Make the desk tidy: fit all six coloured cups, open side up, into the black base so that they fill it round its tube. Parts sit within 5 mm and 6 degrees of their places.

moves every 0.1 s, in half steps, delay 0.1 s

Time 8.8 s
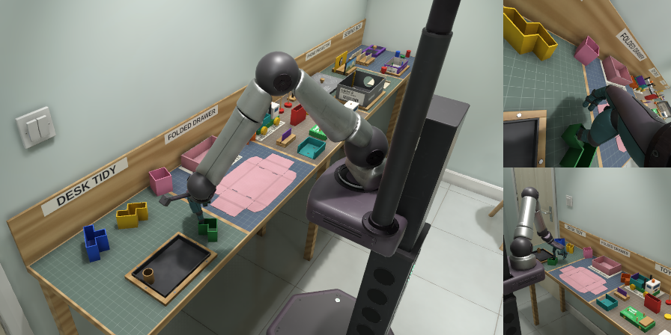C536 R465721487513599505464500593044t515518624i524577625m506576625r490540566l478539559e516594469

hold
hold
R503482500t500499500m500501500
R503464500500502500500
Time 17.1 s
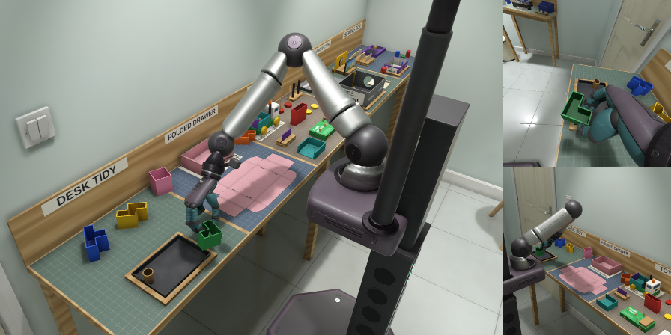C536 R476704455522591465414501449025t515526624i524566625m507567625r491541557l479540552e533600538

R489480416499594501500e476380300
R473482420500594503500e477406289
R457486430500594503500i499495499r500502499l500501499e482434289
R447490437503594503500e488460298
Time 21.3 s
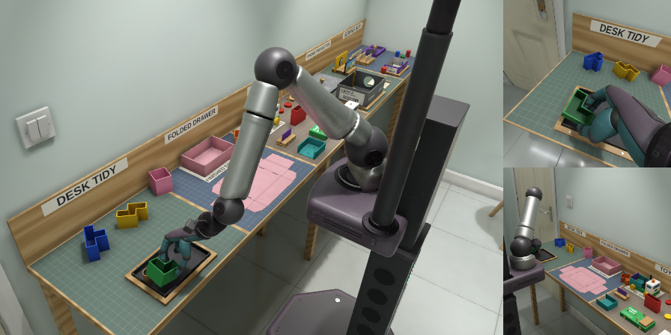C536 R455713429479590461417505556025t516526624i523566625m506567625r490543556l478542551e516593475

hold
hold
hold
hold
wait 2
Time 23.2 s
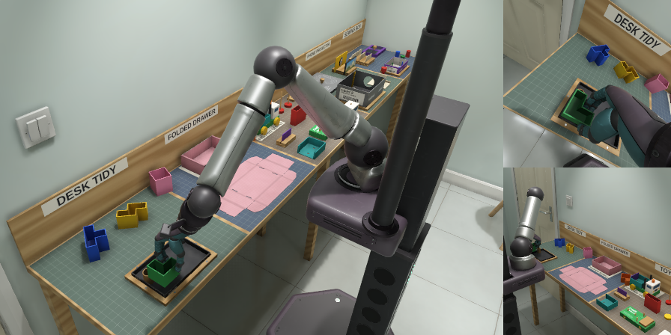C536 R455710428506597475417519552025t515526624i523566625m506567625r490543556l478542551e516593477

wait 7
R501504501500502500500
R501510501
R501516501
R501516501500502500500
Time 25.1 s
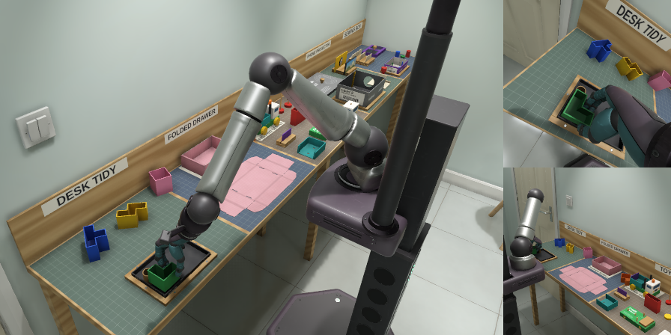C536 R454717429506597475418519553025t515526624i523566625m506567625r490543556l478542551e513596476

R503498500
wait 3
R504502501503500500500
R504506501
R503512500
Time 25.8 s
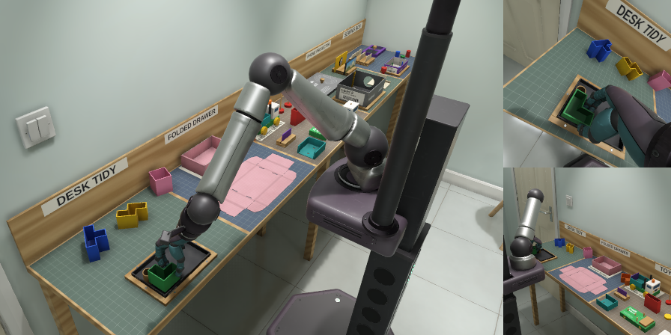C536 R454717429506597476417519553025t515526624i523566625m506567625r490543556l478542551e513596476

R501516499500500500500
R501520499
R501518496
R501516496
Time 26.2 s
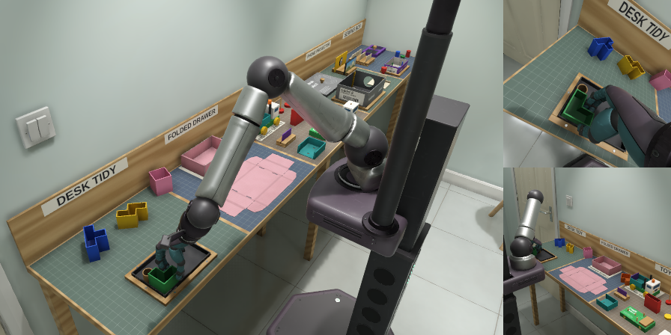C536 R454720429507597476418519553025t515526624i523566625m506567625r490543556l478542551e512599474

R500512497
R501508499
Rm500498500
hold
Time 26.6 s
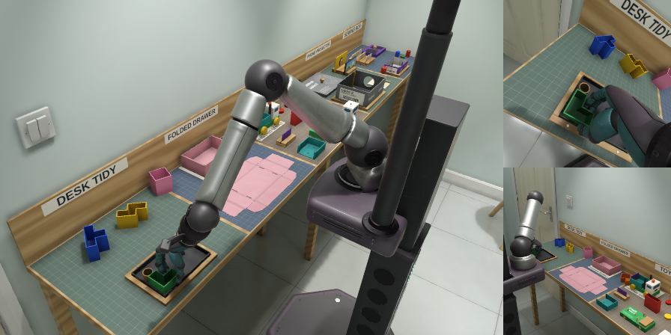C536 R454722428507597476418519553025t515526624i523566625m506567625r490543556l478542551e511600474

hold
Rt500505499i500496499m500499499
R503498500t500499500i500499500m500500499
R503496500t500498500i500502500m500502500
R503492500t500496500i500504500m500504500
R503478500t500490500i500512500m500510501r500499502l500499501
R504458501t500482500i500520500m500518500r500497503l501498505
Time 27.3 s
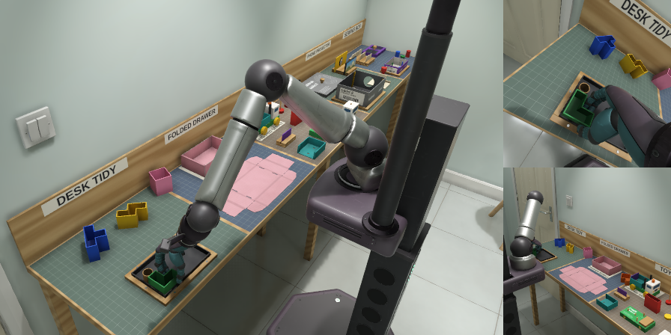C536 R454721428507597476418519553032t515522624i523569625m506570625r490543556l478541551e511600474

R506432509t500485500i500516500m500515500r500498506l500499504
R511410520499504501500r500499504l500499503e543442528
R525402554497512506500m500503500l501499504
R541406588494524511500r500500502l501499504
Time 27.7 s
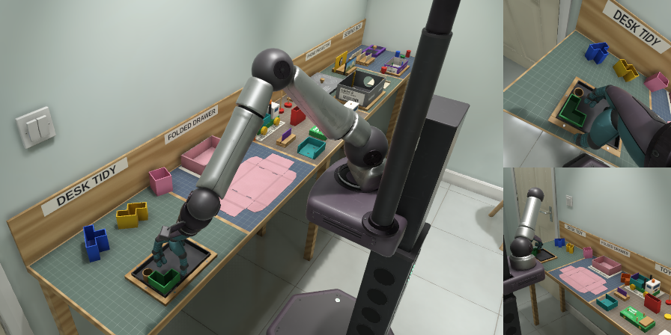C536 R455709431505597475418518555066t515506624i523587625m506587625r490540562l478539556e518591478

R556424621490538518500r500500502
R564446641487552524500r500500502
R570468650487562529500r500500502l500500501
R571482651488570534500r500500502
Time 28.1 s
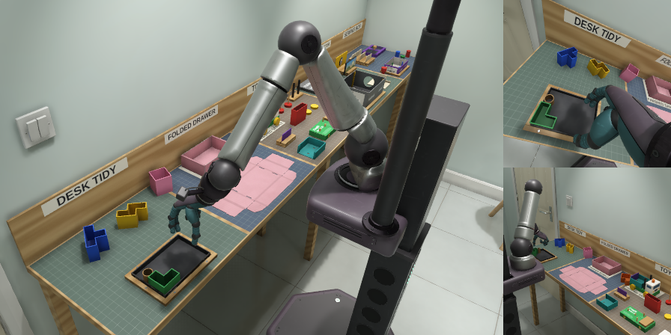C536 R463699452486595470433513573066t515506624i523587625m506587625r490540564l479539559e533577483

R571490651491572534500r500500502
R571494651494574534500
R568498651498574532500
R565500651501574530500
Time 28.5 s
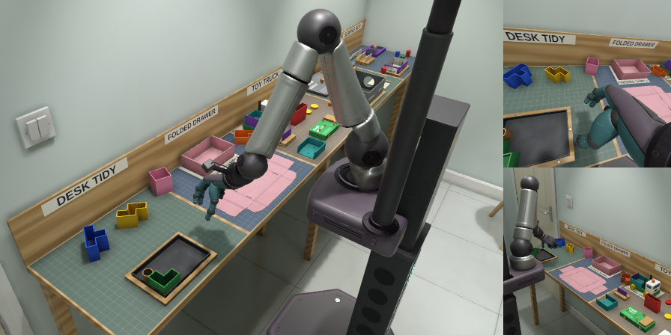C536 R473697477459588478465507593066t515506624i523587625m506587625r490540566l479539559e540573484

R560500651505574526500
R556500652508574523500
R551500654510574519500
R547500652508574514500
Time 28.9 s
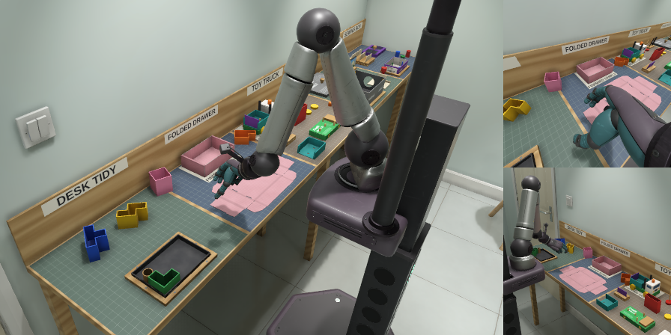C536 R482697502443582501504502600066t515506624i523587625m506587625r490540566l479539559e538574486

R541500655508574509500
R539498655507574504500
R534500656506572500500
R530498657503572497500
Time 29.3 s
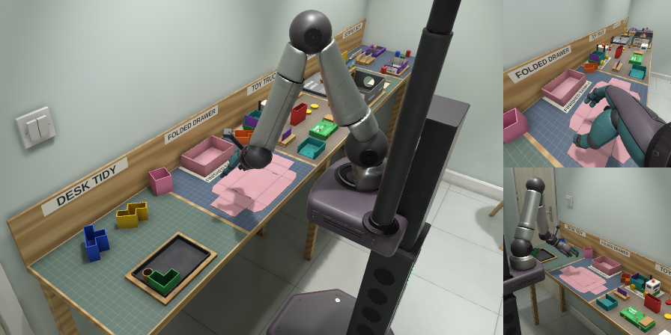C536 R487697528446580527544499590066t515506624i523587625m506587625r490540566l479539559e535576491

R524498660497572494500
R520498659496570493500
R514498661492570491500
R513498663489570491500
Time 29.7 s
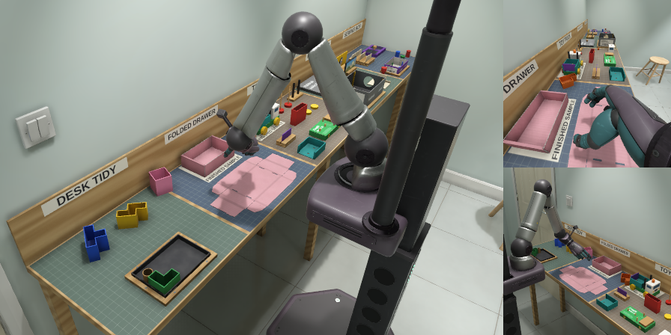C536 R491697554463582544575498566066t515506624i523587625m506587625r490540566l479539559e531580501

R510500666485570493500
R510502666480570494500
R509506664479566495500
R509514664480560497500
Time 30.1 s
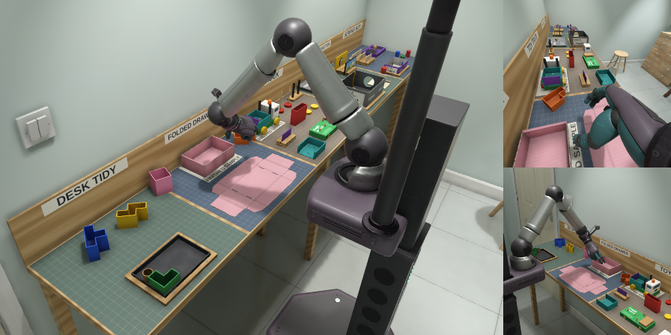C536 R493698581485587546595499532066t515506624i523587625m506587625r490540566l479539559e527590518

R507526660483550500500
R509540650487538501500
R508554618493524501500
R507562582e482588553
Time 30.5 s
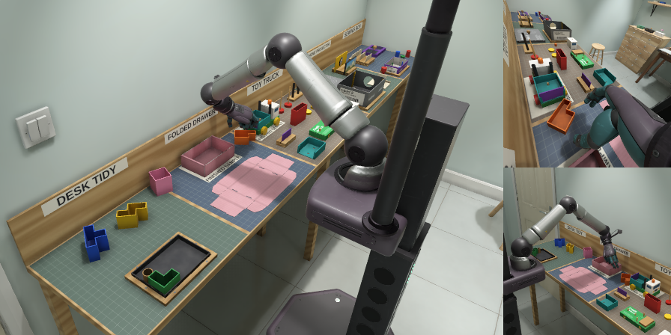C536 R494703603496591541600500510066t515506624i523587625m506587625r490540566l479539559e525602531

R505556545e483564531
R503542520e484542515
R501524507
R501510501500500500500
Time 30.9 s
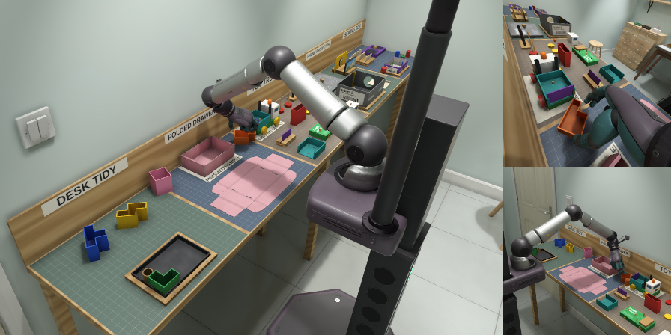C536 R494712611497591541600500507066t515506624i523587625m506587625r490540566l479539559e522614539

hold
hold
hold
R503514500t500497500i500504500m500504500
R501528501501502501500
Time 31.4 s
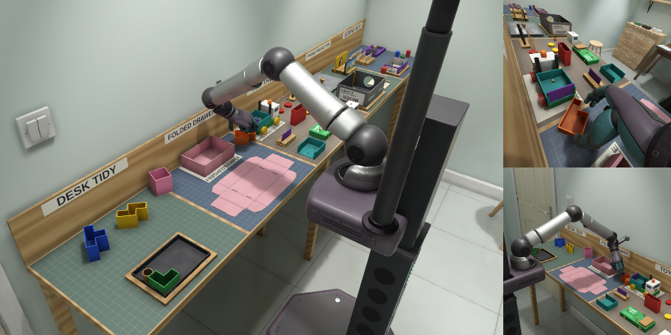C536 R494712611498591540600500507067t515506624i523587625m506587625r490540566l479539559e522615539

R501544501
R501550501
R501544501
R501536499
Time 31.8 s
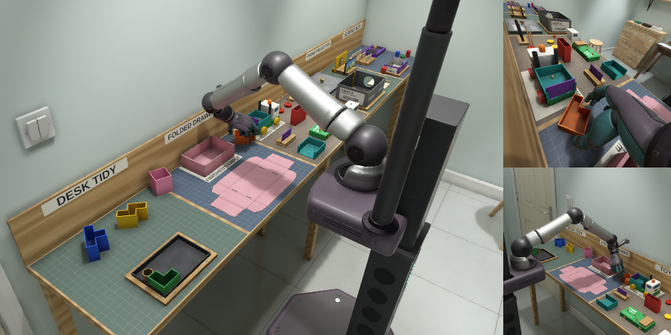C536 R494719611498591541600500506073t515503624i524591625m506591625r490540566l479539559e521620540

R501520499
hold
hold
hold
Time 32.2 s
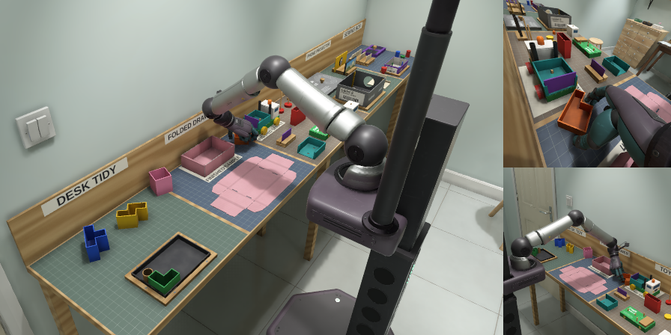C536 R494723611497591541600500506073t515503624i524591625m506591625r490540566l479539559e520622541

Rt500506500i500496500m500495500
hold
Rt500506500i500496500m500495500
Rt500505500i500495500m500495500
Rt500505500m500495500
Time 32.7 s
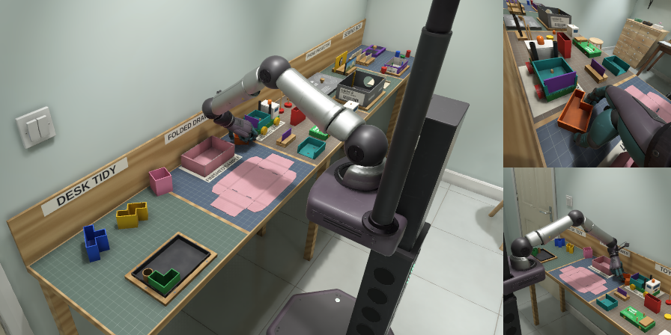C536 R494723611497591541600500506063t515508624i523587625m506586625r490540566l479539559e520622541

Rt500504500i500495500m500495500
Rt500499500i500495500m501500500
Ri500495500m500501500
Rt500504500i500499500m500498500
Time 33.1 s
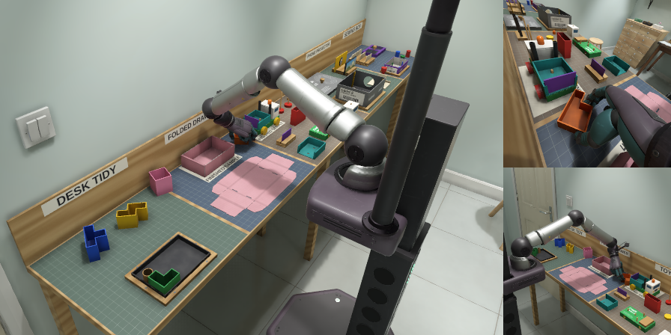C536 R494723611497591541600500506057t515510624i524581626m507583625r490540566l479539559e520622541

Rt501510500i500499500m500496500r500500498l500501498
R503496500t501513499i500498500m500494499r500500497l501500497
R503476500i500496499m500495499l501501497
R501450496500498500500i500494499m500494499r500500497l501501497
R499416479500490500500r500500497
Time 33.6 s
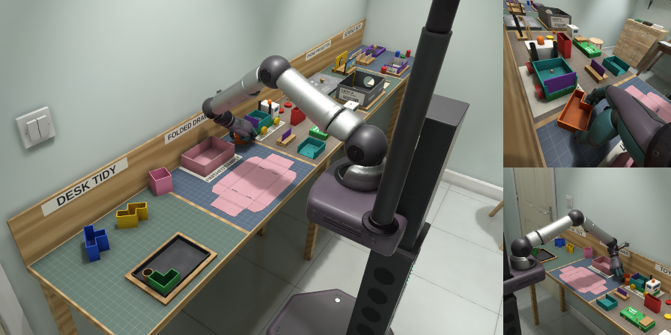C536 R494721611497591541600500506054t515513624i524582625m507582625r490540563l479540556e521620540

R494396456500478500500t500510499i499495500l500500498e521398452
R487396423500456500500r500500497l500500498
R482412395500434500500
R482436381500416500500r500501497l500501498
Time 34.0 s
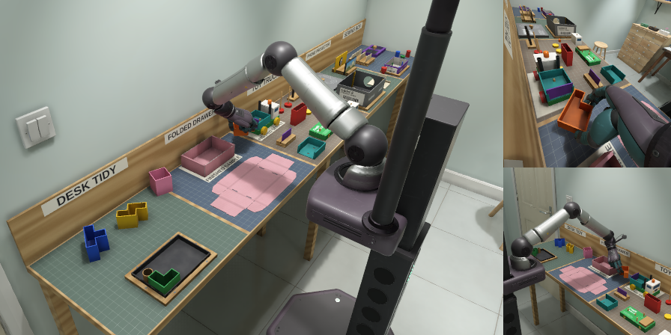C536 R493706604491591540598500521054t515513624i523582625m507582625r490540560l479540554e525601531

R482456378500408500500
R484474380499404499500
R482484381499402499500r499501499l500501499
R479492381499402499500
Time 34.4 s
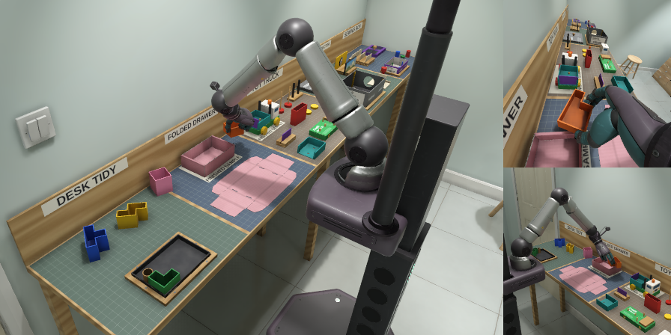C536 R488699584473591531575500566054t515513624i523582625m507582625r490541557l478541552e533584518

R479496381499402501500
R479498381499402501500r500501499
R478500382497402500500
R478500382499402499500
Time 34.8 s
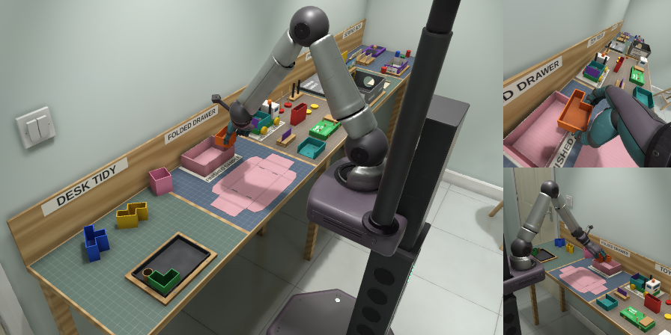C536 R484698565460591513530500595054t515513624i523582625m507582625r490542556l478542551e540577509

R478500382499402499500
R478500382499402499500
R476500384497400500500
R474498384499400501500
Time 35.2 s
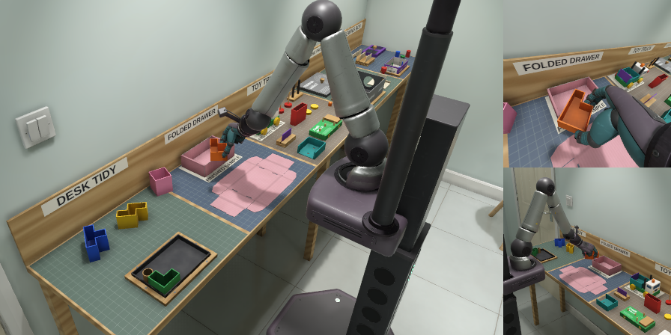C536 R480698545461591490476500597054t515513624i523582625m507582625r490543556l478542551e548574511

R472498385499400501500
R471496384500400503500
R468496383500400503500
R467494385499400504500
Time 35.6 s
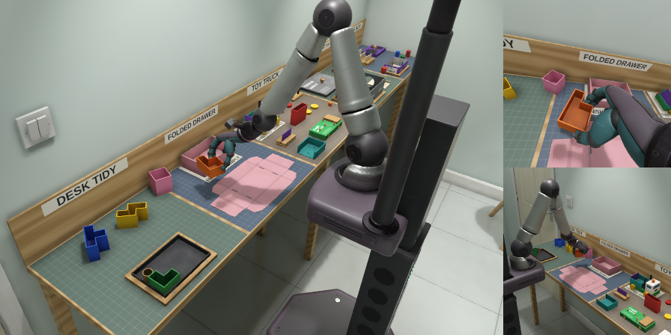C536 R477699528471592472434502575054t515513624i523582625m507582625r490543556l478542551e553575521

R467492385499402504500
R465492386499402504500
R465492386499402504500
R465492386499402504500
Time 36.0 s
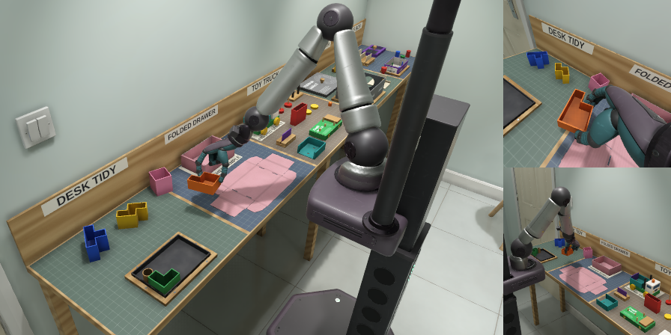C536 R472699505493591460402502522054t515513624i523582625m507582625r490543556l478542551e558588543

R464492385499402504500
R462494383499402504500
R464500379499402504500
R465506372497404503500
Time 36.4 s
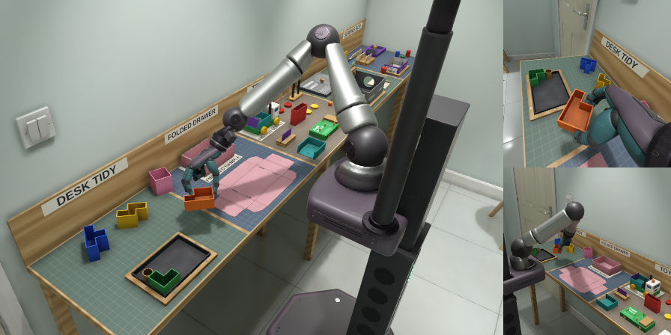C536 R467698487514591462405501468054t515513624i523582625m507582625r490543556l478542551e549609556

R467514365499406501500
R468530358499418501500
R471546361499434501500
R481566391499458501500
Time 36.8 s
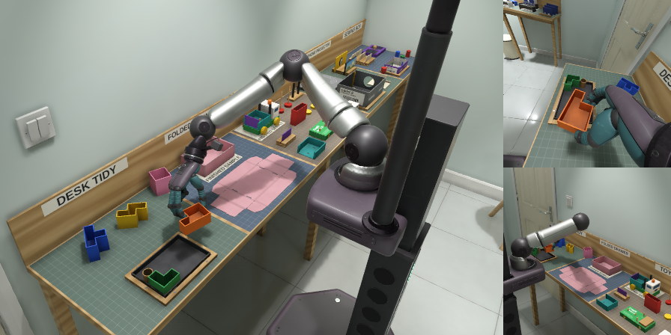C536 R462701466530591473433500426054t515513624i523582625m507582625r490543556l478542551e527627549

R488576431500478500500
R495568466
R500550486
R503528494
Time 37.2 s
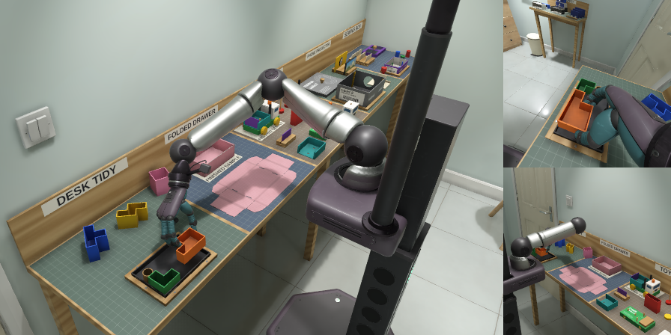C536 R459713454534591477444501417054t515513624i523582625m507582625r490543556l478542551e518635543

hold
hold
hold
hold
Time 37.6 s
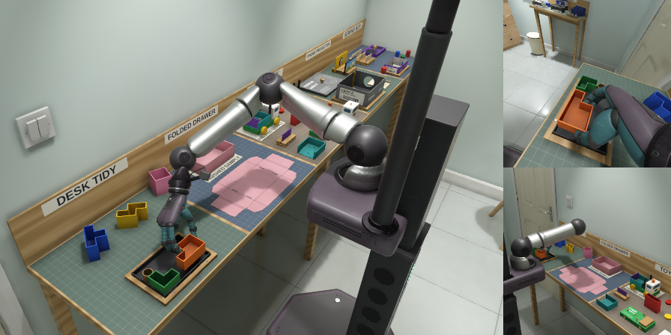C536 R460715454534591477444500417054t515513624i523582625m507582625r490543556l478542551e518636543

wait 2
R506504503499498501500
R508510506
R508516506
R508518506
R510524504
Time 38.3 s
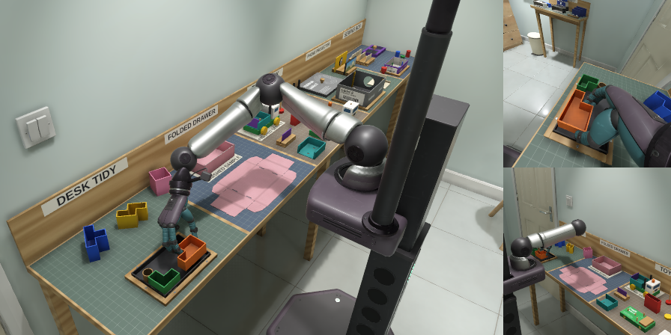C536 R460717454534591477444500417054t515513624i523582625m507582625r490543556l478542551e518638544

R513528504
R511526503
R508518500
hold
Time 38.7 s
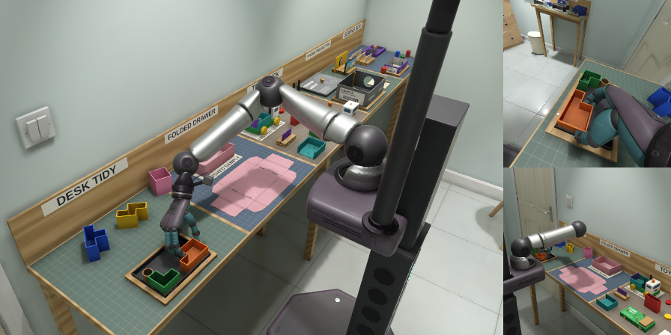C536 R461721455534591477444500417054t515513624i523582625m507582625r490543556l478542551e518640544

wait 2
R503500500t500505500i500498500m500497500
R503498500t500499500i500499500m500500501
R504496501t500498500i500502500m500502500
R504494501t500496500i500504500m500504500
R504478501t500490500i500511500m500511499r500499502l500499501
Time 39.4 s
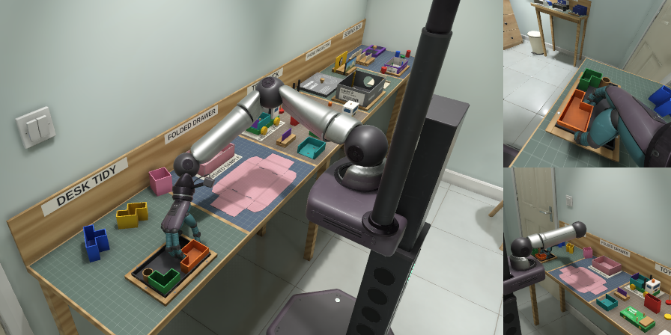C536 R462722455534591477444500417058t515510624i524583625m507583626r490543556l478542551e518640544

R501460501499502501500t500488500i500512500m500512500r500499504l500500503
R493434510498506510500t500491500i500508500m500508500l500499504
R481416521500514520500t500496500r500499506
R467416538498528538500r500499505l501497504
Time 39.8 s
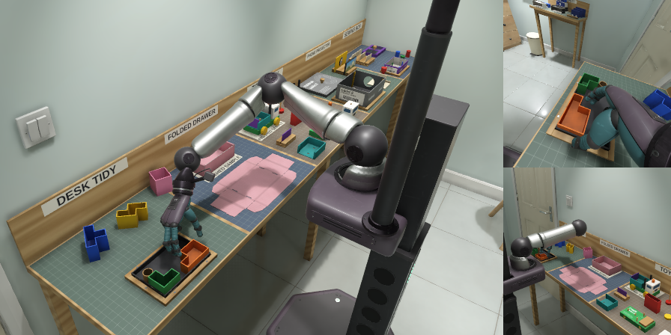C536 R461715456531592476443498418081t515499624i524595626m507595626r490541560l478541555e519637545

R452428552498542552500r500499505l501498503
R437444567498556558500r500500502l501499503
R422458578496562554500r500500501
R407470588492566535500r500500501
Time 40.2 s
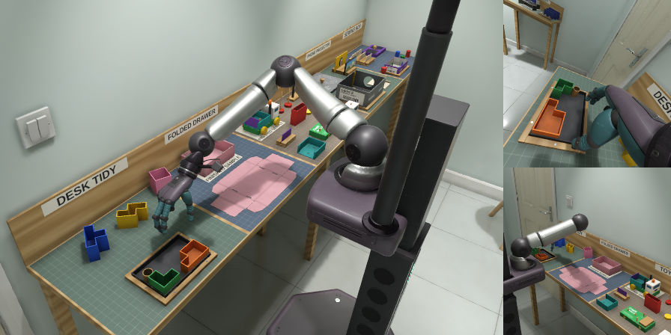C536 R449704465495596472426477437082t515498624i524595626m507595626r490540565l479539559e531622550

R395478596486564514500l500500501
R388484600473560487500
R389492599460552467500
R395500593448542455500
